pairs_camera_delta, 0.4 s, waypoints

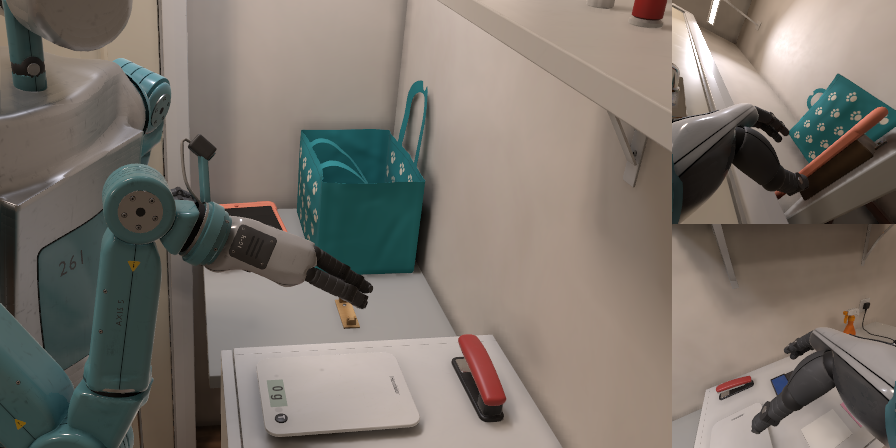R -21 58 853, 39 33 86, 84 26 -48, 96, tips 15 -12 123, 21 106 124, 4 106 125. L -331 -10 1679, 80 17 58, -37 89 26, 65, tips 15 -6 124, 24 -86 125, 6 -86 125. Base. Camera 1530, 7 -89 -44

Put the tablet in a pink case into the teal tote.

R: position x=+0 y=+0 z=+0 | L: position x=+6 y=+8 z=+6 rotation rx=-0.4 ry=-0.3 rz=-0.2 grip=-8 thumb thumb_x=+0 thumb_y=-6 thumb_z=+0 index index_x=+0 index_y=+6 index_z=+0 middle middle_x=+0 middle_y=+5 middle_z=+0 | base forward=+0 left=+0 turn_left=+0.0
